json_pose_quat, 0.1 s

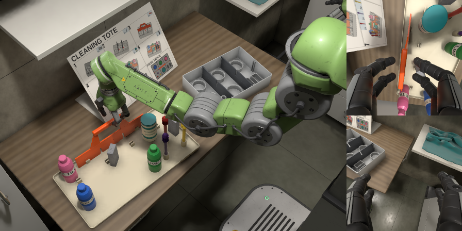R 326 -488 260, 73 15 -67, 36 -92 18, 126, tips 18 -74 147, 18 74 147, -18 74 147, -18 -74 147. L 604 357 175, 11 -1 -99, -99 2 -11, 34, tips 18 25 147, 18 -25 147, -18 -25 147, -18 25 146. Base. Camera -79 778 1204, 41 -43 -80, -73 -68 -1
{"right": {"position": [0.326, -0.488, 0.260], "rotation": [0.007, 0.890, 0.206, 0.407], "gripper": 0.126, "thumb": [0.018, -0.074, 0.147], "index": [0.018, 0.074, 0.147], "middle": [-0.018, 0.074, 0.147], "ring": [-0.018, -0.074, 0.147]}, "left": {"position": [0.604, 0.357, 0.175], "rotation": [0.034, -0.699, 0.713, -0.044], "gripper": 0.034, "thumb": [0.018, 0.025, 0.147], "index": [0.018, -0.025, 0.147], "middle": [-0.018, -0.025, 0.147], "ring": [-0.018, 0.025, 0.146]}, "base": [0.000, 0.000, 0.000]}

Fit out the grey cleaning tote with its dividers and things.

{"right": {"rotation": [0.008, 0.890, 0.206, 0.407]}, "left": {"position": [0.611, 0.378, 0.169], "rotation": [0.041, -0.673, 0.737, -0.045]}}
